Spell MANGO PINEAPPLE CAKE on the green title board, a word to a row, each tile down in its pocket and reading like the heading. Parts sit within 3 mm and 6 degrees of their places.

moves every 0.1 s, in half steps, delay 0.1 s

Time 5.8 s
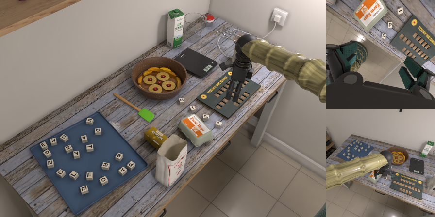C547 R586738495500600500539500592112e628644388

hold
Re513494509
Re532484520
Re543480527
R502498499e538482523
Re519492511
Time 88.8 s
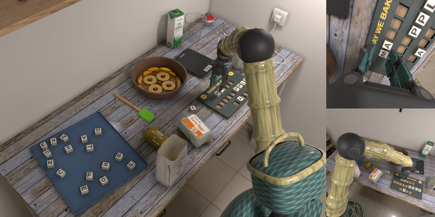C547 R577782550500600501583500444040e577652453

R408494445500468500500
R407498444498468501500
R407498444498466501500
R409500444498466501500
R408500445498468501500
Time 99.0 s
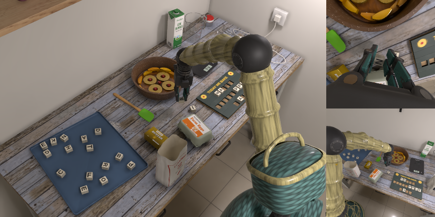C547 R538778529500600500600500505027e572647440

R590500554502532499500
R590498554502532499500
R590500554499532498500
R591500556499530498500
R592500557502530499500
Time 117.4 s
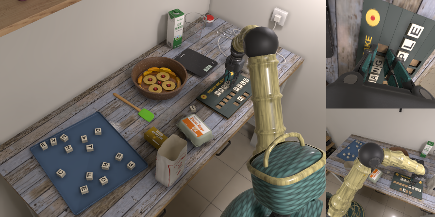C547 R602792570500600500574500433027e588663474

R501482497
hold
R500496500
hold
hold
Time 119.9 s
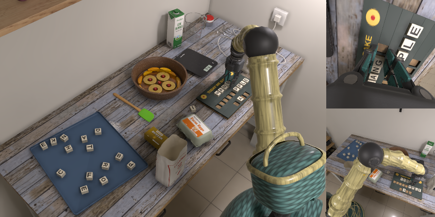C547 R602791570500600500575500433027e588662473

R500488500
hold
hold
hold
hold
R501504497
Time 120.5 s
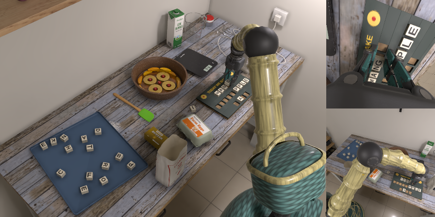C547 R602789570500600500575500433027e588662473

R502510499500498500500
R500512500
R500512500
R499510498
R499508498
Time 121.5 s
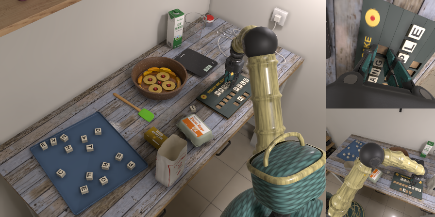C547 R602794570500600500575500434027e588664475

hold
R498500497500500500510
R498500497500500500509
hold
R502500499
R502486499
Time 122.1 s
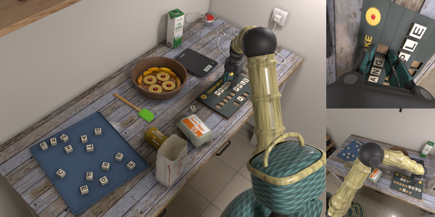C547 R602794570500600500575500434036e588664475

R501464497
R487444487500498500500
R468434468500494500500
R449442450500488500497
R433456434500484500497
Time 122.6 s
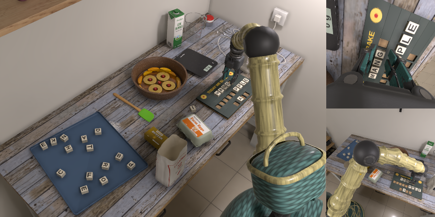C547 R598782566500600500577500436036e585656464

R426472426500482500497
R422482424498482501500
R421490422498482501500
R418496422497480499500
R418498422499480498500
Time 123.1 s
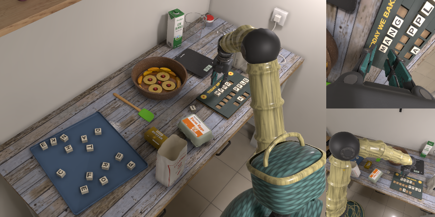C547 R577776546500600501587500450033e578648446

R420498423500480500500
R421498422498482501500
R421500422498482501500
R420500423498480501500
R421498422498480501500
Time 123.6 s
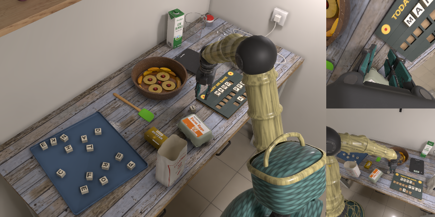C547 R555776525501600500594499467033e570644430

R421498422498482501500
R420500423499482503500
R420500423498480501500
R421498422498480501500
R421498422498482501500
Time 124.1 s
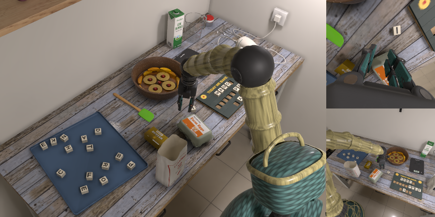C547 R533776504501600500599499485033e564642415

R420500423498482501500
R420500423498480501500e479502452
R420500423499480503500
R418498422499480503500
R420498423498482501500
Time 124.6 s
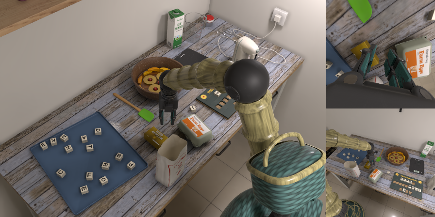C547 R511776483500600501600500503033e558643401

R420498423498482501500
R420498423498480501500
R420498423498480501500e498500489
R420498423498480501500e503500501
R420500423499482503500e503498512
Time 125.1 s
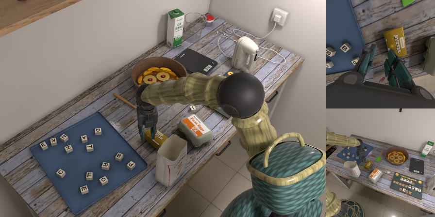C547 R490776462501600501598499521033e555644393

R420500423499482503500e504500524
R420498423498480501500e496502524
R418498424498480501500e489508524
R418500424498482501500e481510522
R420506423498482501500e473514525
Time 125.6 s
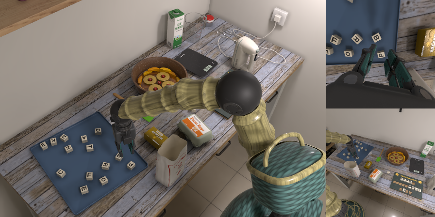C547 R468776441501600501592499538033e551646397

R425514427498480501500e470518527
R433524436498480501500e462522522
R448532453499482503500e465522530
R466538470499486503500e472520537
R486536485498490501500e480516527
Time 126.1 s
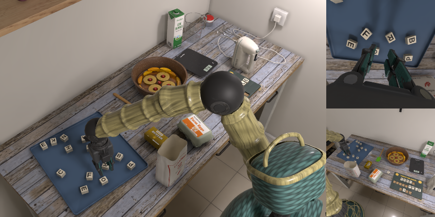C547 R450782424501600501584499554033e542651404

R495526496498494501500e487510513
R499514498
R500506500
hold
R500502500
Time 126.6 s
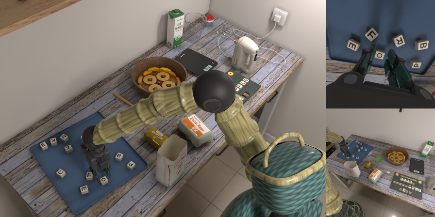C547 R449788423500600500582500557033e540653405

hold
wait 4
R503500501
hold
hold
hold
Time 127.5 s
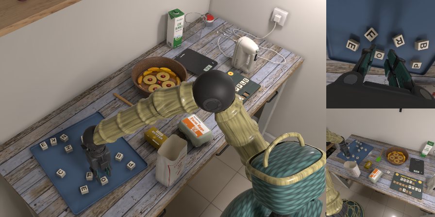C547 R449788423500600500582500557033e540653406

R500510500
R500520500500498500500
R499526498
R499526498
R500522500
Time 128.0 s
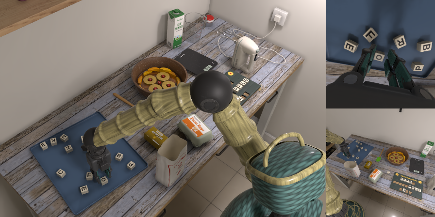C547 R449792423500600500582500558033e537655406

R500516500
R500510500
hold
hold
R500500500500500500467
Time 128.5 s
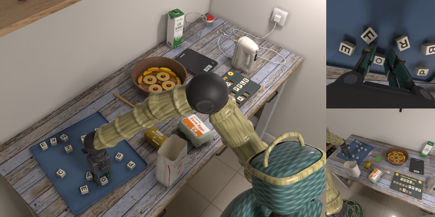C547 R449795423500600500582500558033e536656407

hold
hold
hold
hold
hold
R500476500
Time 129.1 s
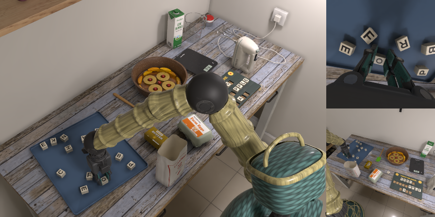C547 R449796423500600500582500558027e536656407

R502452503
R515436519500504500500
R529436541500508500500
R544450564500514500500
R555468581500518500500
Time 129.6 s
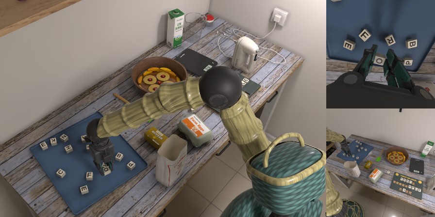C547 R455781432500600500585500553027e547649408

R558480586500518500500
R561490587501518497500
R564496587501518497500
R564500585502518499500e538490537
R566500584502518499500e538492537
